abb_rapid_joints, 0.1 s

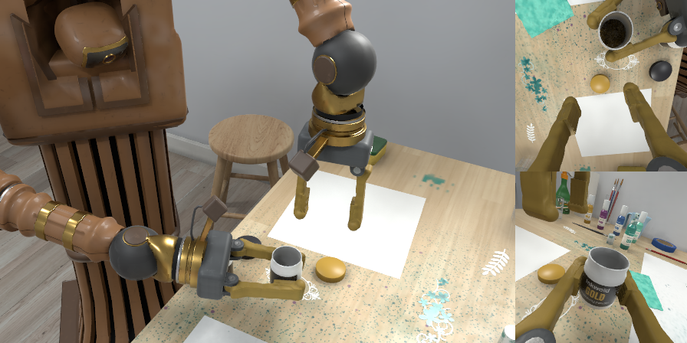R joints 50 -5 110 55 138 15 -95, 542 237 821, 34 93 -11, 94 -34 0, 34. L joints 133 -4 -15 97 26 -38 118, 499 299 884, 4 -2 -100, -56 -83 -1, 58. Torso joints 340. Camera 981 66 1314, -79 22 -57, 27 96 0
T_ROB_R: MoveAbsJ [49.9,-4.6,109.6,54.5,138.1,15.0,-95.3], vmax, fine, tool0;
T_ROB_R: g_MoveTo 34.0;
T_ROB_L: MoveAbsJ [133.5,-4.2,-15.4,96.6,25.5,-38.1,118.0], vmax, fine, tool0;
T_ROB_L: g_MoveTo 57.6;
Set_torso [340.0];

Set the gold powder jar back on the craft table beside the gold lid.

T_ROB_R: MoveAbsJ [50.0,-4.6,109.5,54.5,138.0,15.0,-95.2], vmax, fine, tool0;
T_ROB_R: g_MoveTo 0.1;
T_ROB_L: MoveAbsJ [130.9,-11.1,-14.6,88.8,26.5,-45.0,125.2], vmax, fine, tool0;
